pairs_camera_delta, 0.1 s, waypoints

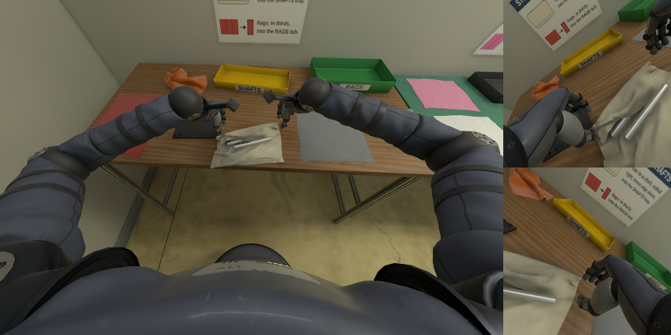R 110 -173 617, -9 47 88, -5 -88 47, 33, tips 15 24 124, 21 71 125, 4 73 125, -12 72 122, -28 74 109. L -109 -146 601, 9 47 88, -6 88 -47, 33, tips 15 -24 124, 21 -71 125, 4 -73 125, -13 -72 122, -27 -73 109. Base. Head 3 58. Camera 1351, 0 -53 -85

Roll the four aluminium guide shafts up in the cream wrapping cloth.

R: position x=-5 y=+9 z=+13 rotation rx=+0.2 ry=+0.1 rz=+0.3 grip=-5 thumb thumb_x=+0 thumb_y=+1 thumb_z=+1 index index_x=+0 index_y=-4 index_z=+1 middle middle_x=+0 middle_y=-4 middle_z=+1 ring ring_x=+0 ring_y=-5 ring_z=+0 little little_x=+0 little_y=-5 little_z=+0 | L: position x=-3 y=+19 z=+5 rotation rx=-0.5 ry=+0.0 rz=-0.1 grip=-6 thumb thumb_x=+0 thumb_y=-3 thumb_z=+0 index index_x=+0 index_y=+5 index_z=+0 middle middle_x=+0 middle_y=+5 middle_z=+0 ring ring_x=+0 ring_y=+6 ring_z=+0 little little_x=+0 little_y=+5 little_z=+0 | base forward=+0 left=+0 turn_left=+0.0 | head pan=+0.3 tilt=-0.4
